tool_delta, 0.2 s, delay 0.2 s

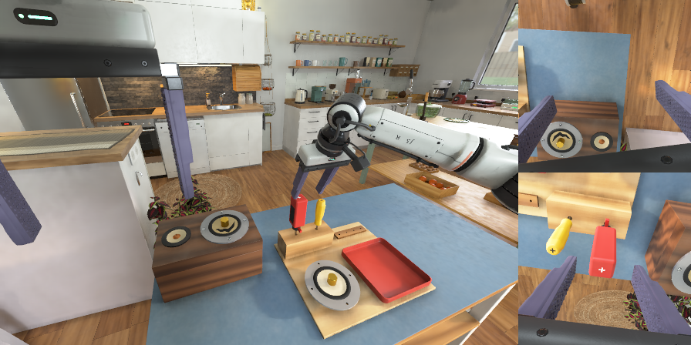R 141 313 503, -12 93 35, -95 0 -32, 72. L -147 122 173, 0 100 0, -86 0 -50, 128. Base. Camera 597, 0 45 89, 100 0 0

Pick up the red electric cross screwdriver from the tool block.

R501500571 L500500500 B500500500
